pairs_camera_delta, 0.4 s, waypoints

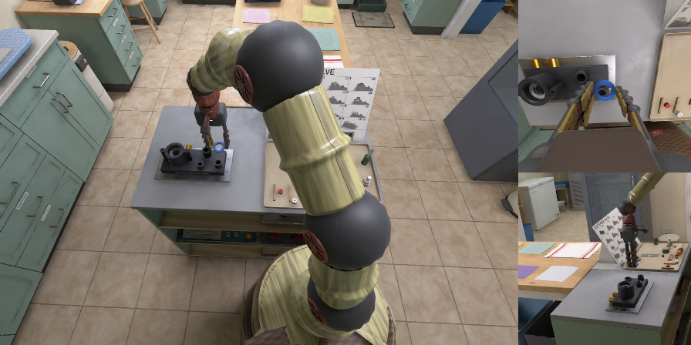R -149 -105 905, 1 52 85, 100 3 -3, 46. Camera 861, 0 -52 -86

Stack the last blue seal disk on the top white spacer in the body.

position x=-112 y=-3 z=-7 rotation rx=+0.0 ry=-0.7 rz=+0.4 grip=-3
